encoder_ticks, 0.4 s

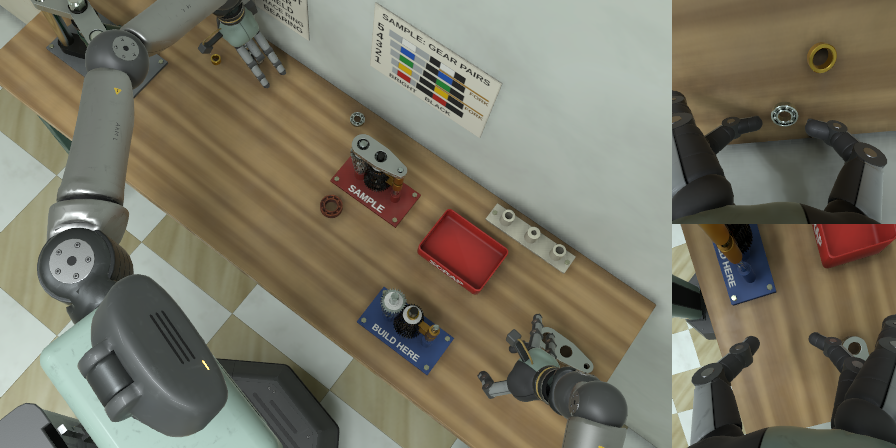R joints 81 62 -82 99 -73 18 129, 523 -255 96, 0 47 -88, 100 0 0, 58, tips 0 -38 145, 23 102 129, 0 37 147, -23 102 129. L joints 95 52 -125 47 -61 23 0, 601 607 16, 12 0 -99, 1 100 0, 45, tips 0 32 129, 23 -102 129, 0 -31 131, -23 -102 129. Torso joints 706. Base. Camera 154 -229 1448, 22 26 -94, 76 -65 0
2967,2752,1121,3176,1212,2250,3519,58,0,-38,145,23,102,129,0,37,147,-23,102,129,3128,2644,625,2578,1357,2312,2052,45,0,32,129,23,-102,129,0,-31,131,-23,-102,129,706,0,0,2048

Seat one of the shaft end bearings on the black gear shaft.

2968,2751,1121,3174,1211,2251,3518,59,0,-39,145,23,102,129,0,36,147,-23,102,130,3124,2644,627,2579,1360,2310,2055,44,0,30,129,23,-103,130,0,-31,131,-23,-102,130,706,0,0,2048
